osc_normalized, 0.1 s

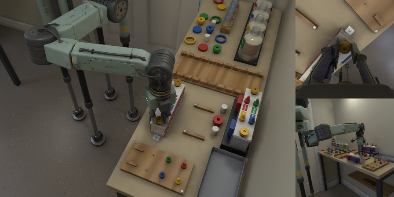R 665 -133 96, 0 0 -100, -37 -93 0, 26. Base. Camera 1058 -513 889, -48 40 -78, 65 76 -1

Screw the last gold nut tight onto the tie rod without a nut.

[0.000, 0.000, 0.000, 0.000, 0.000, 0.000, 1.00, 0.000, 0.000, 0.000]
